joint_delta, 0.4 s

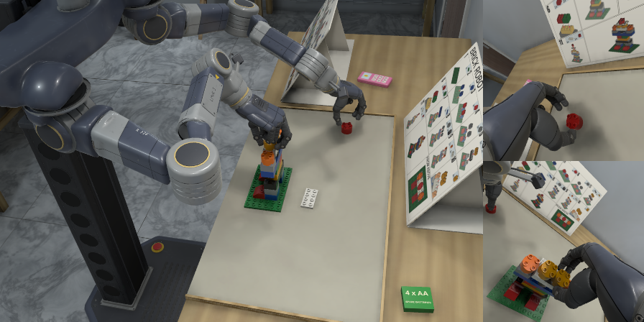R joints 12 86 -87 109 50 -97 93, 432 20 185, 0 0 -100, 100 0 0, 27, tips 15 25 124, 23 67 124, 5 66 124, -10 42 56, -22 42 51. L joints 46 71 -93 79 35 -77 83, 594 303 57, -1 0 -100, -76 -65 0, 44, tips 15 -17 124, 24 -76 125, 6 -76 125, -10 -40 66, -21 -39 60. Torso joints 551. Base. Camera 667 -898 976, -24 71 -67, 97 24 -9

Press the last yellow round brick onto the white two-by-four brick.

R503531526502538487492517t500492500i500508501m500509501r500499504l500498503 L607538458533646743138500t500500499i500499500m500500500r500500500l500499499 T495 B500500500
